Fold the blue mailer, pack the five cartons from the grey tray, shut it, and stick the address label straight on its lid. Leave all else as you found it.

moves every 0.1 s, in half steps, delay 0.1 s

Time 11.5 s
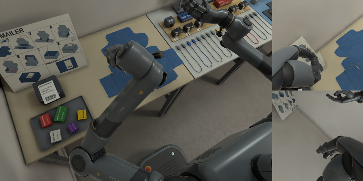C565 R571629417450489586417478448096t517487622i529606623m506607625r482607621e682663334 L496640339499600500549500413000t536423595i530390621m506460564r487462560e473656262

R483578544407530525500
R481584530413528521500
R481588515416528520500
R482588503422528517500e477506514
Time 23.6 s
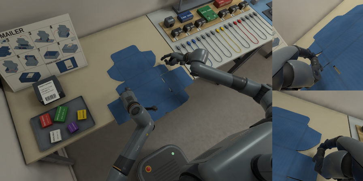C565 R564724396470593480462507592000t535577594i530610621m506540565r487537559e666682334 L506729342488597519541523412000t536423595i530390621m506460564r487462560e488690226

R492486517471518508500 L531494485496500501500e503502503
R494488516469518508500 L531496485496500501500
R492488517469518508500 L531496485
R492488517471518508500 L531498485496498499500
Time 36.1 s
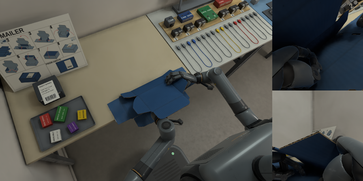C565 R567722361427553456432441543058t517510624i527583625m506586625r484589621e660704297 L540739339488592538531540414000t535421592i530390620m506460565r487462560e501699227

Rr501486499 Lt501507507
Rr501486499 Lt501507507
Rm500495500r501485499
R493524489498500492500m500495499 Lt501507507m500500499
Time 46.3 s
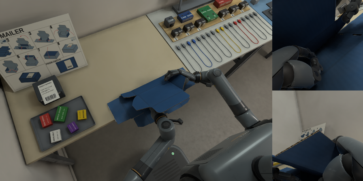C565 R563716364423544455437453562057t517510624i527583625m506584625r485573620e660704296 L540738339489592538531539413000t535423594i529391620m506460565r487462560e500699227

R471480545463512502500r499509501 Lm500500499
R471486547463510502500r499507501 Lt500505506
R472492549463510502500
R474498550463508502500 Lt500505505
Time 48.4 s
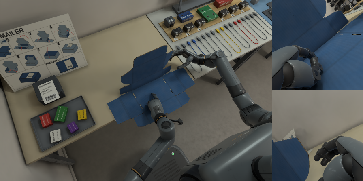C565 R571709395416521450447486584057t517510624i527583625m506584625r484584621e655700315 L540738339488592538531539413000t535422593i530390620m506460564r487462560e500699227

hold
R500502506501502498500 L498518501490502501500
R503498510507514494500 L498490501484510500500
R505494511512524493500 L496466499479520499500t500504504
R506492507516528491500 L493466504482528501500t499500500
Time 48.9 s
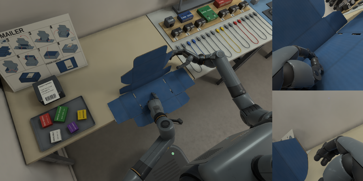C565 R571709396414523454451485586057t517510624i527583625m506584625r484584621e657700314 L540737339490593534528536411000t536425596i529391621m506460564r487462560e499698228

R509492502518530489500 L486480508486534504500t499497498i500498499
R511496495517530487500e529502455 L482490511487536506500t500497497i500496498
R512500491517528487500 L480492511488534503500
R515504486519526487500 L481494513488534503500
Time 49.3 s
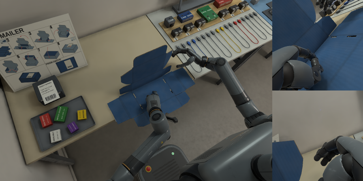C565 R573708397409535478469477592057t517510624i527583625m506584625r484584621e662702304 L538732340494597525505525403000t535424595i529392621m506460564r487462560e489690232

R519508476519526487500 L481496513488536503500i500499500
R524512467521524486500 L481494513488536503500
R528516457521522484500 L481494513488534503500
R531522446522520482500 L481494515488534501500e462430543
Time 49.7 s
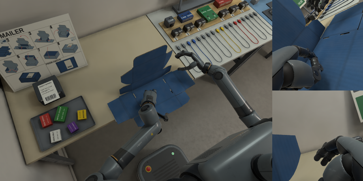C565 R577710393411546501484466593057t517510624i527583625m506584625r484584621e665703290 L534731343497598517479516404000t536423594i530390621m506460564r487462560e479678238

R537526436522518482500 L481494515488534501500e464424545
R540528425522514482500 L481494513488534503500
R542530418522508482500 L481494513488536503500
R541528412522502482500 L481494513488536503500
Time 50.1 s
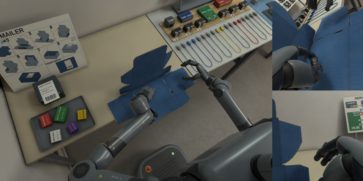C565 R586715381420556522491453588057t517510624i527583625m506584625r484584621e664702268 L530730346498600509454508411000t536423594i530390621m506460564r487462560e471663247

R540526409521496484500 L481494515488534503500
R537522407520490489500 L479494516488534503500
R535518406518484489500 L481494515488534503500
R530510405518478491500 L481494515488534503500
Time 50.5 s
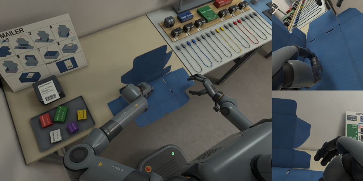C565 R595721361427561531483440578057t517510624i527583625m506584625r484584621e682686256 L525728349497600502432500426000t536423594i530390621m506460564r487462560e470648258

R527502406517474493500 L485498514488532503500
R522492413517470495500 L492508508492518502500
R516484421518468497500 L498518501498506501500
R509476427517466502500 L499516498
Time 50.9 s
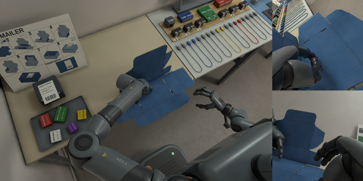C565 R600721341426561527467431565057t517510624i527583625m506584625r484584621e703661267 L522728352495600495419493442000t536423594i530390621m506460564r487462560e473645266

R500482440516470504500 L499506498
R488524464518480504500
R475568484521490503500
R468588490523496500500
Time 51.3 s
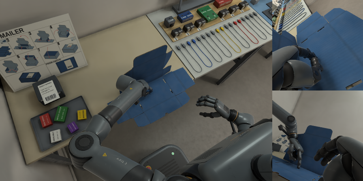C565 R600719328420557520457423547057t517510624i527583625m506584625r484584621e707653278 L522730351495600496419494442000t536423594i530390621m506460564r487462560e473646266

R468588490522500498500
R466586490522504496500 Li500501500
R461586494519508493500
R459584501518512489500
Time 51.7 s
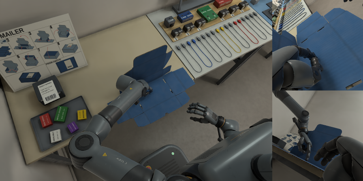C565 R593738326421553530456416533057t517510624i527583625m506584625r484584621e699673277 L522730351495600496419494442000t536423594i530390620m506460564r487462560e473646266

R460574506518514489500
R476542504510510491500
hold
R502502499499500498500 Li500501501
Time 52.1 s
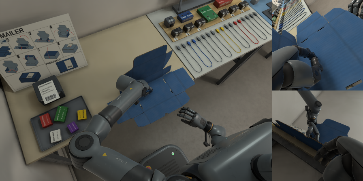C565 R585752327427553543454416527057t517510624i527583625m506584625r484584621e688686272 L522730351495600496419494442000t536423594i530390620m506460564r487462560e473646266

hold
hold
hold
hold
R502498499
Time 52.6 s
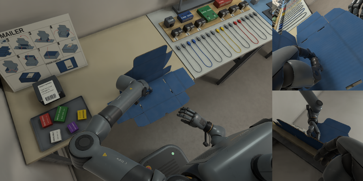C565 R586753327428554543453416527057t517510624i527583625m506584625r484584621e688686272 L522730351495600496419494442000t536423594i530390621m506460564r487462560e473646266

R503496497
hold
Li500501500
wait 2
Ri500501500
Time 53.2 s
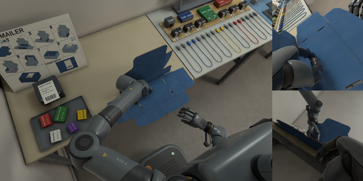C565 R586752327428554543453416527057t517510624i527583625m506584625r484584621e689686271 L522730351495600496419494442000t536423594i530390620m506460564r487462560e473646266

Rt518509501i501511499m500505501r500501500
Rt545532492i503525495m500523501r499512500 Li500502501
Rt553555476i505544484m500548492r497533495
Rt532568459i505541479m500552484r495550482
Rt496562459i503530479m500537481
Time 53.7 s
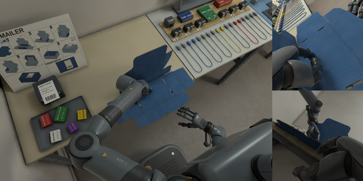C565 R586752327428554543453416527055t563540616i530612619m506611625r483600621e689686271 L522730351495600496419494442000t536423594i530390621m506460564r487462560e473646266

Rt485538475m500517488r497524483
Rt489514491r499509492
Rt495501502i500497503m500494504r500502498
Rt493492511i499488511m500445517r503475515
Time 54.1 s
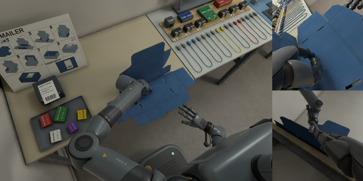C565 R586752326428555542453416527028t564599576i533641599m506645609r479640602e689686271 L522729351496600496419495442000t536423594i530390621m506460564r487462560e473646266

R500498500t486486515i497477518m500403492r507422511
Rt478482513i498480514m500413451r508403471 Li500501500
Rt481486509i499487508m500456442r505434444
Rt487491504i499490505r501477454
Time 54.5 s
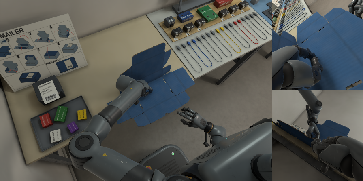C565 R586752327428554543453416527000t549586591i531620616m506548600r486559610e689686271 L522730351496600496419494442000t536423594i529390621m506460564r487462560e473646266

Rt494497500r500498482
Rt497498500m500500496r500500494
R497500505r500501495 L500502500
R484498527r500501496 L499510504
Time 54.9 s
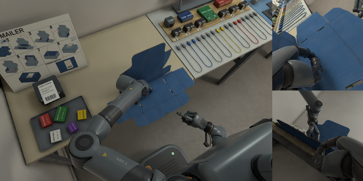C565 R586752326428554543453416527000t536578594i530611620m506540566r487537563e689686271 L522730351495600496419494442000t536423594i530390620m506460564r487462560e473646266

R475496546 L497520505
R478494541 L497528505
R488488524 L499532502
R496472509497500497500 L498532501
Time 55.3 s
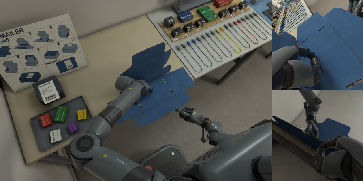C565 R582751333427554543453416527000t535577595i530610621m506540564r487538559e687688275 L522731352497600497418496443000t536423594i530388619m506460564r487462560e473648266

R502458501496500493500 Li500503502
R505452503493498489500
R502450508493498488500 Li499505502
R498450515492496486500 Li499507503
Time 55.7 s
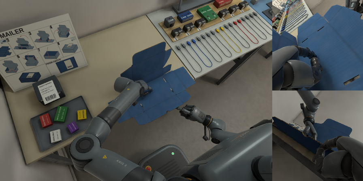C565 R582744333430559541449419529000t535577595i529606622m506540564r487538559e690684271 L522732352499600499418499442000t536423594i530384618m506460564r487462560e473649265

R495452520491492484500 Li499508504
R495452526490492484500 Li499511505
R492454531490492484500 Li499510504
R489460536491492482500i501507497 Li499513505
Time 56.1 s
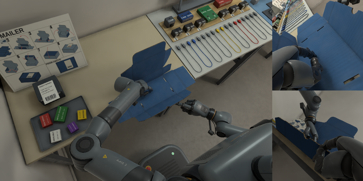C565 R582734336437570533438428532000t535577595i529604623m506540564r487538559e694679270 L522732353499600499418499442000t536423594i530384618m506460564r487462560e473649266

R486466541490492480500i501508497 Li499514505
R483472544490492480500i501510496 Li499513505
R482478548490492480500i501510496e492516554 Li499514505
R479486551489492476500i501511496 Li499515505
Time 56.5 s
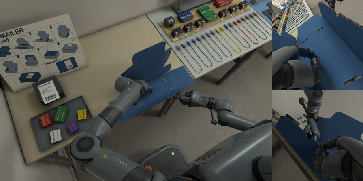C565 R580727344446581524426441532000t535577595i529606622m506540564r487538559e695680277 L522732353499600499419499442000t536423594i530385619m506460564r487462560e473649266

R479494551489492474500
R479506551489492474500i501507497 Li498516505
R480516549488492472500 L496526493i498517505
R481528544487496468500i500502499 Li498518505
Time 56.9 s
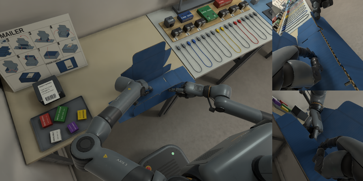C565 R576725353460591515414458530000t535577595i530614619m506540564r487538559e691683294 L523732353499600499419499442000t536423594i530386619m506460564r487462560e473649266

R483532538490500470500i500502499
R490524523493502481500 Li498518505
R495524512495502489500 L497528490i498517505
R496520509i500497501
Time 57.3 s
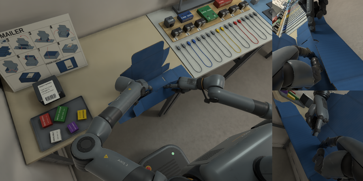C565 R574727359475596509408473529000t535577595i531619616m506540564r487538559e686684307 L522731353499600499419499441000t536423594i530388620m506460564r487462560e473649266

Ri500496502 Li498518505
Ri499494503
Ri499493504 Li498518506
Ri499492504
Ri499491504
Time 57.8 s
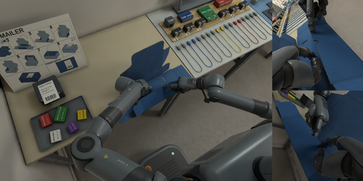C565 R574727359474596509408473528000t535577595i530618617m506540564r487538559e686684307 L523731353499600499419499441000t536423594i530389620m506460564r487462560e473649266

Ri499491504 Li498517505
Ri499490504 L498530492
Ri499489504
Ri499488505
Ri499487505
Ri499487505
Ri498485505 Li498517504
Ri498484505
Ri498484505
Ri498484505 Li498519504
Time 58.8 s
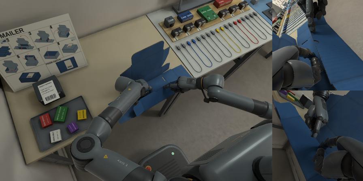C565 R573727359473596509408472528000t535577595i530614619m506540564r487538559e686684307 L523731353499600500419499441000t536423594i530389620m506460564r487462560e473649266

R504526507i498483505
hold
Ri498482506
Li498519505
Ri498481506
Ri498480506 Li498520505
Ri498479506
Ri498479506
Ri498478506
Ri498478506
Ri498477506
hold
Ri498477505
Li498521506
Ri498477505
hold
L495530491
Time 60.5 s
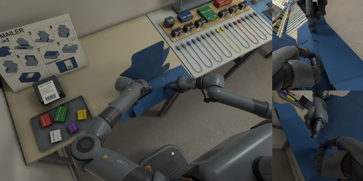C565 R572726359473596509408472528000t535577595i529609621m506540564r487538559e686684307 L523731353499600500419499441000t536423594i530390621m506460564r487462560e473649266

Li498520505
Ri498480505
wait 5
Ri498481504
Li498520504
hold
hold
hold
hold
Ri498482504
hold
hold
Li498521505
hold
Ri498482504
hold
hold
hold
hold
Ri498483504
hold
hold
hold
hold
Li498521506
hold
hold
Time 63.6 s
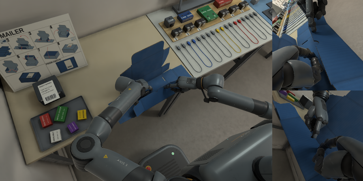C565 R573726359473596509408472528000t535577595i529610621m506540564r487538559e686684307 L523731353499600500419499441000t536423594i530390621m506460564r487462560e473649266

Li498520505
Li498521505
hold
hold
Li498521504
Ri498483505
Li498520504
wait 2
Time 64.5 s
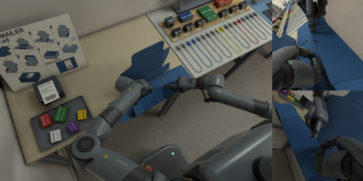C565 R573726359473596509408472528000t535577595i530610621m506540564r487538559e686684307 L523731353499600500419499441000t536423594i530390621m506460564r487462560e473649266

Ri498483504
Ri498484504
hold
Ri498483504
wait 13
Li498521505
hold
hold
hold
hold
hold
hold
hold
Ri498484504
hold
hold
hold
R513518511498498499500
R522508511503494510500
R525498493505500519500
R527494468507508525500i499491502 L495530489492504510500e506494513
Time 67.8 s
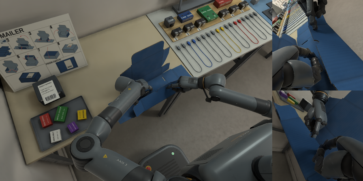C565 R575726360468594509409467525000t535577595i529601623m506540564r487538559e689680307 L523731354500600499419499441000t536423594i530390621m506460564r487462560e473649266

R526498452508512529500 L495530489502500514500i498520505
R525508448510512530500i500499500 L496532486512496515500
R523520448510512528500i501507499 L497534488516494514500
R521528455509512527500i501512498 L497534490514496513500
